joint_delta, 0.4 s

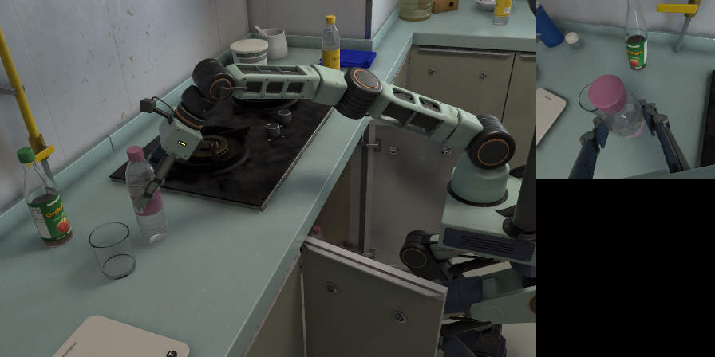R joints -21 62 77 33 104 -68 18, 684 506 935, 51 39 -77, 61 -80 0, 55. Torso joints 105. Camera 57 1193 1512, 37 -76 -54, -92 -39 -7

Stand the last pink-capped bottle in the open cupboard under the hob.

R607416528663525485589494
